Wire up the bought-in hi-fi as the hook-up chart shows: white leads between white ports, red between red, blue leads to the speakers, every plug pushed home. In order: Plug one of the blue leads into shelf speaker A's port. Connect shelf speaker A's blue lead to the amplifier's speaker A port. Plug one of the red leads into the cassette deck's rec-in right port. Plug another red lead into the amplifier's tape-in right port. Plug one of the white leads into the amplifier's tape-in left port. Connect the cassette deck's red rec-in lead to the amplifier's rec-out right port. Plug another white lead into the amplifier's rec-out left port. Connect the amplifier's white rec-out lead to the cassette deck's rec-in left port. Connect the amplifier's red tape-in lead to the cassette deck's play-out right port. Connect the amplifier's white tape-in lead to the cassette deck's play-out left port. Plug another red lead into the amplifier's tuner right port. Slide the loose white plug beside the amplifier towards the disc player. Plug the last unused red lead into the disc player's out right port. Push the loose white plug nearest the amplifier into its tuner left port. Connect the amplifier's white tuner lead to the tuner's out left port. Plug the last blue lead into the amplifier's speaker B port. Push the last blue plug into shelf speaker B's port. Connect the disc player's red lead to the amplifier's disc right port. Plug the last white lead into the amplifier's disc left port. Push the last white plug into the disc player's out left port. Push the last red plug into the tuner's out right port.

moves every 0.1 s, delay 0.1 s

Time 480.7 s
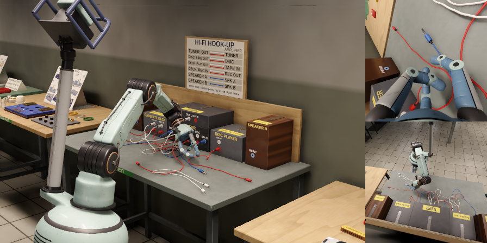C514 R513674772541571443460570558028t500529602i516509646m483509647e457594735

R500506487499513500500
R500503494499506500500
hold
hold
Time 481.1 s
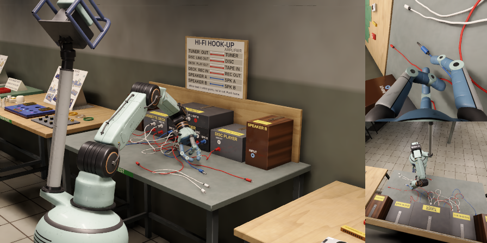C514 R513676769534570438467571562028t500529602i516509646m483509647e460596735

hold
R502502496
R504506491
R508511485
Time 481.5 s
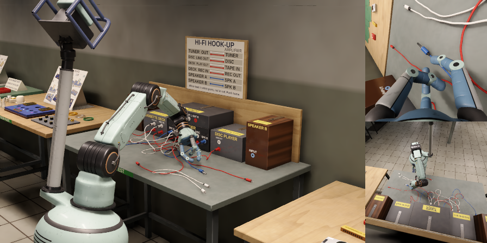C514 R513677767534570437467571562028t500529602i516509646m483509647e460595735

R510515481
R508516484
R505516490
R503513496
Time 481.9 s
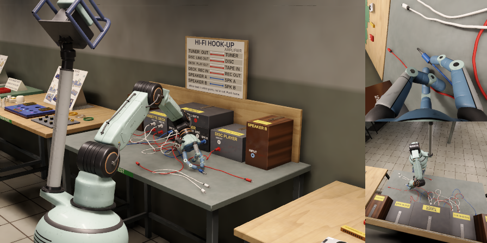C514 R517684760534570437467571562028t500529602i516509646m483509647e463595733

R501510499
Rm500501500
R500504499i501505502m499504501
R500503499500500501500i502509503m499508502
Ri502512504m499511503
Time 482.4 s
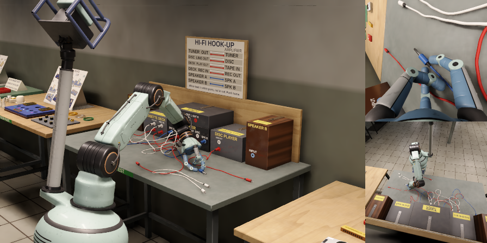C514 R517686760534571438467571562026t500529602i516506645m484506646e463596733

Ri503515504m499514503
Ri489502500m511503500
Ri484494492m516494492
hold
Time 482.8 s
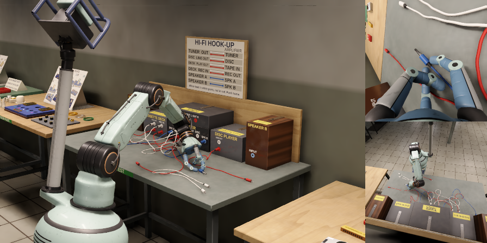C514 R517685760533571438467571562022t500529602i512507646m487507646e463596733

Ri493498495m506498495
Ri492501496m507501497
Ri491500496
Rt500499498m508500497
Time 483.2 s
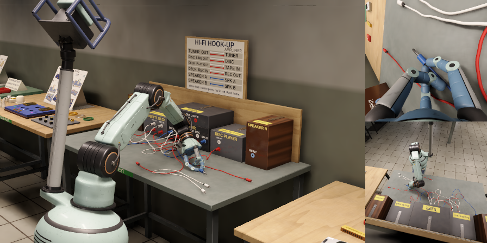C514 R517686760533571438467571562016t500529602i508504643m490504643e463596733

R500500500i490499495
hold
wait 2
R500496500
R500491500
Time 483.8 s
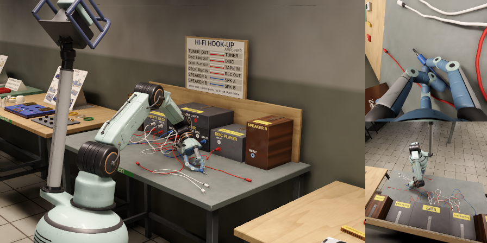C514 R517686760533571438467571562015t500528600i508504643m490504643e463596733

R500489500
R500491500
R500495500
R500498500
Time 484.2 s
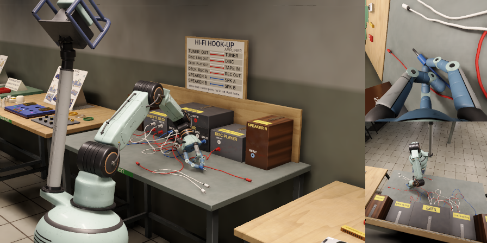C514 R517682760533571438467571562015t500528601i508504643m490504643e463594732

hold
hold
Rt500500499i486493490m514493490
hold
Rt500500501m514494491
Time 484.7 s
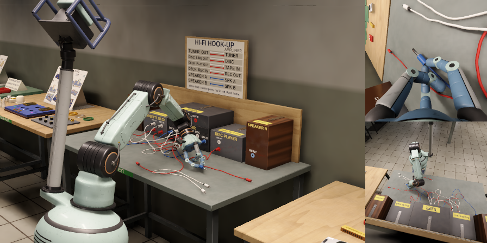C514 R517682760533571438467571562014t500528600i508501642m490501642e463594732

Ri487498492m514498493
Ri487499493m513500494
Rt500501502
hold
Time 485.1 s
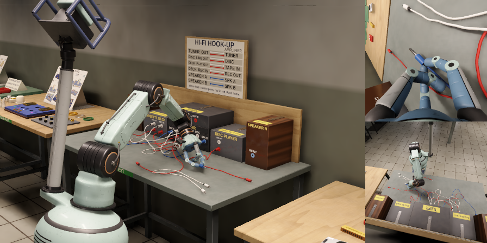C514 R517682760533571438467571562014t500528602i508500642m491500642e463594732

hold
hold
R500494500
R502487500500498500500
R507481500499491501500
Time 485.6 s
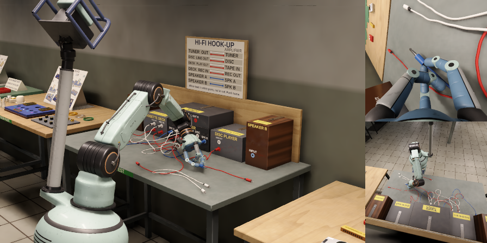C514 R517680760533571438466571562015t500529603i508500642m491500642e462592731

R514478499498482503500
R521480499497474504500
R525486498495469504500
R526490498494466504500
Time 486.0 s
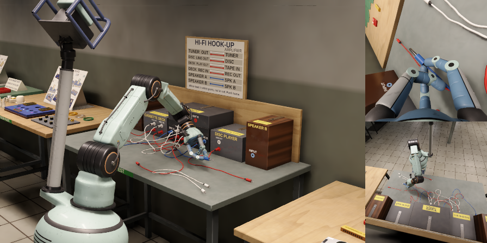C514 R525672760548571448446570546015t500529603i508500642m491500642e460583725

R527493498494466503500
R527495498494466502500
R527497499493465502500
R528499498493465501500
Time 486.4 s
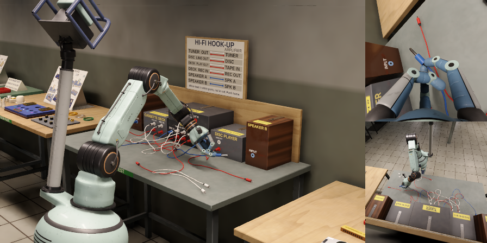C514 R537669759565570471429570506015t500529603i508500642m491500642e460574716

R528501497494466500500
R528502497494465499500
R528503497493465498500
R528504498494466497500
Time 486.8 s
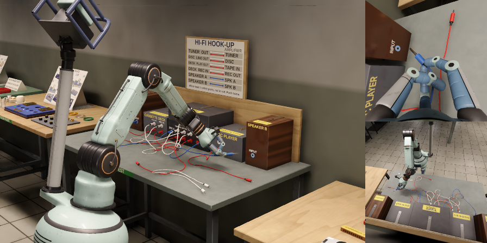C514 R549670759573568500437568463015t500529603i508500642m490500642e463570707

R529506499495467496500
R530509503496474497500
R531511506497482498500
R525509508499491499500
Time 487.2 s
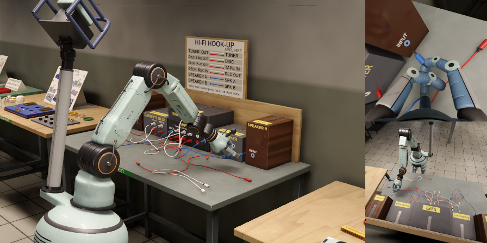C514 R561673761570566526461566436014t500529603i508500642m490500642e470573704

R517506507
hold
R503500501
hold
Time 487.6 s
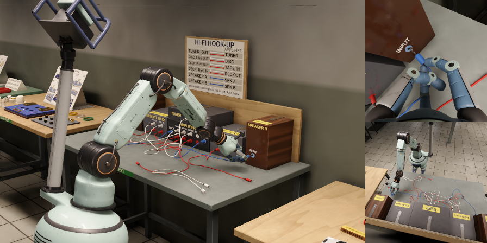C514 R567675763569566529465566434015t500529603i508500642m490500642e473575705

hold
R499501503500499500500
R499501505
R500502505
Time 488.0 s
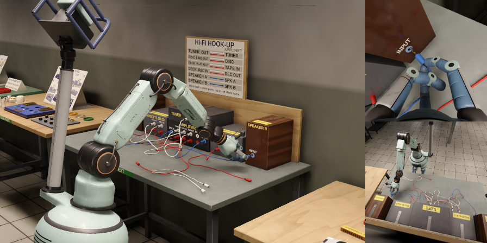C514 R567675764569566530465566433015t500529603i508500642m490500642e473576706

R501503504
R502504503
R502504503
R502504503
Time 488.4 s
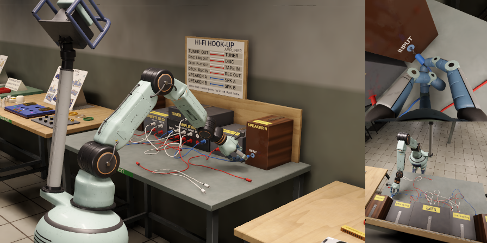C514 R568677766569566530465566433015t500529603i508500642m491500642e474577707

R502503503
R503499504
R504495504
hold
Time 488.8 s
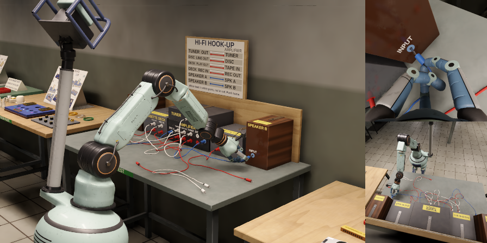C514 R569677767569566530465566433015t500529603i508500642m490500642e475578707

hold
hold
R502498502
R505497505
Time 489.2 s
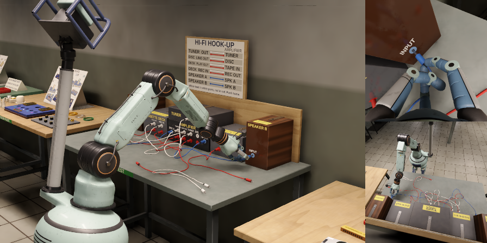C514 R569676768569566530465566433015t500529603i508500642m490500642e475578708

R506497507
R507498508
R508498508
R508496509
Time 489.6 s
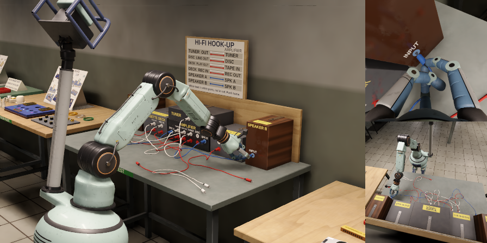C514 R571675770569566530465566433015t500529603i508503642m490503642e476580708

R509497510t500499499
R510498511i487492491m513493492
R510498510
R509499509
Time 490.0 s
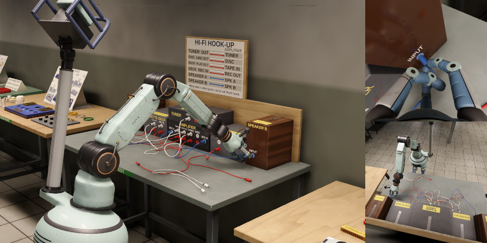C514 R574675772569566529465566433017t500528602i508506643m490506643e477582710

Rt500500501i487492492m513493493
Rt500500498
R505501504
R503502502
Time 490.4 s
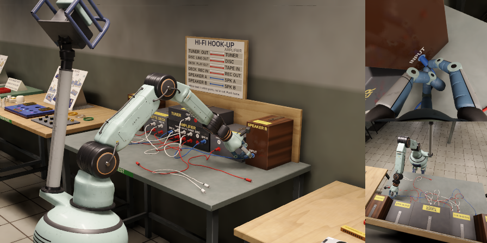C514 R574674773569566529465566433019t500528601i507509643m490509643e477582710

R501503499
R499504496500500499500
R498504496
R497502496t500500502
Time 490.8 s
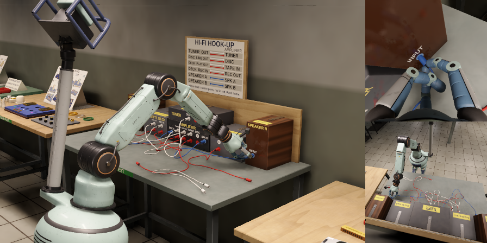C514 R573675771569566529465566433015t500528600i507502642m490503642e477581709

R497501497i487498493m513499494
Rt500500502i487500493m513501494
hold
Rt500500498i488501494
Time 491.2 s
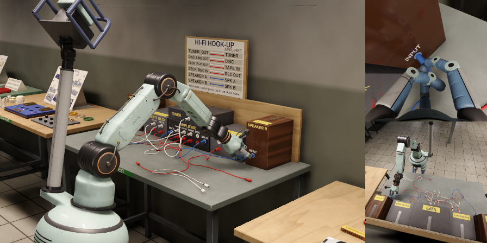C514 R573676771569566529466566433014t500528602i507500642m490500642e476581709

Ri507504502m494504500
Ri507504499m493504499
Ri507504499m493504499
Ri508505500m492505500
Rt500500501i507506504m495506504
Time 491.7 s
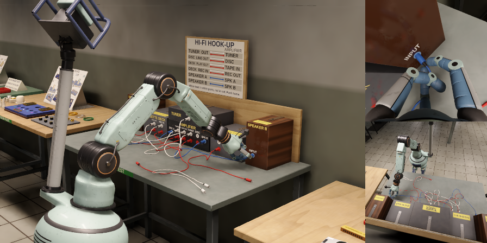C514 R572676770569566529465566433023t500528600i513504641m484504641e476581709

Ri503504504m499504504
Rt500500502i499502503m503502503
Rt500500502i498501502m502502502
hold
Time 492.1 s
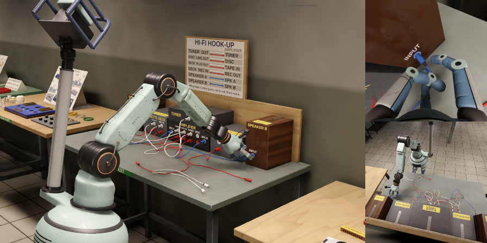C514 R572676770569566529465566433028t500528601i517509645m482508645e476581709

Rm501501501
hold
Rm501500501
hold
R500499500
R498495498
R495490495
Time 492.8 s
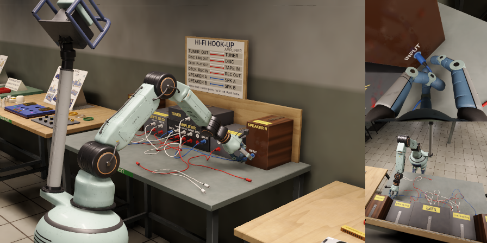C514 R572675770569566529465566433028t500528602i517509646m483509647e476580709

R490482490501505501500
R486478485502511502500
R488486482504521503500
R492499482505529503500
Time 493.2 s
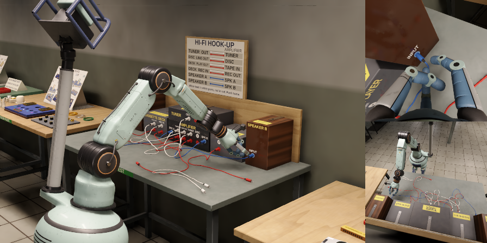C514 R567667764572566520453568443028t500528602i516509646m483509647e470574706

R494506482506533503500
R494507482507534503500
R495507482507534502500
R495508482507534501500
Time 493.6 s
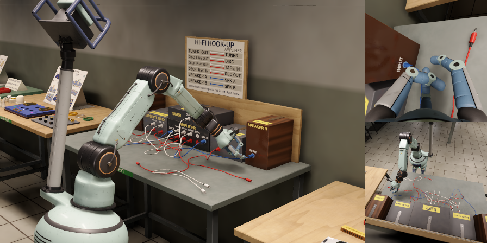C514 R565670755572569490431569480028t500528602i516509646m483509647e470577711

R495508483507534500500
R495507483507534499500
R496508482507534497500
R496508481506534497500
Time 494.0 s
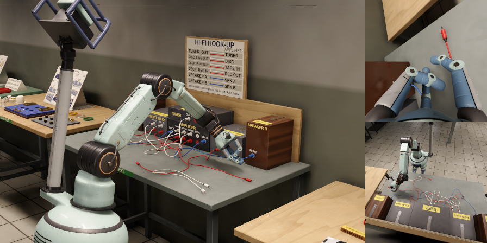C514 R563673747562570464433571523028t500528602i516509646m483509647e473584716

R496507482506532497500
R496506485505528496500
R497504489503521497500
R498503493501513498500
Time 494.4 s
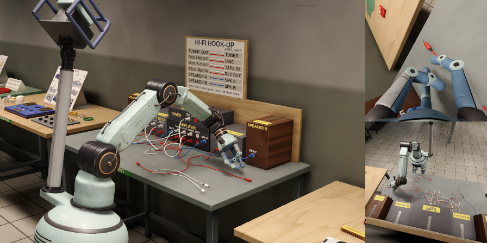C514 R561676740546571447452570553028t500528602i516509646m483509647e478591719

R499502496500506499500
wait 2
R500500500500500500500
R501500500
R503502497
